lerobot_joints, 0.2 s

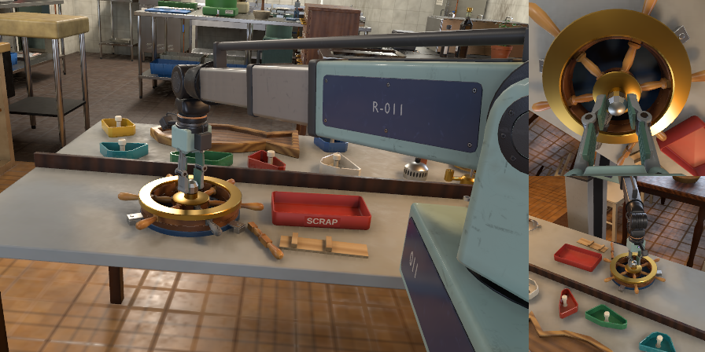R joints 55 82 149 177 0 -82 -17, 501 -634 75, 0 0 -100, -61 -79 0, 30. Torso joints 666. Base. Camera 288 393 500, 5 -93 -36, -100 -7 7
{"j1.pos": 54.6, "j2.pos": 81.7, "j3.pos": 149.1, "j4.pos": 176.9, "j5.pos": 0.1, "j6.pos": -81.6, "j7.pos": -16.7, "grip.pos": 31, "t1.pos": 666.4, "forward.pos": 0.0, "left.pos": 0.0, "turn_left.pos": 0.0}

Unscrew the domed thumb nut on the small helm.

{"j1.pos": 54.7, "j2.pos": 81.7, "j3.pos": 149.2, "j4.pos": 176.4, "j5.pos": 0.1, "j6.pos": -81.6, "j7.pos": -55.8, "grip.pos": 16, "t1.pos": 666.4, "forward.pos": -0.2, "left.pos": 0.0, "turn_left.pos": 0.0}
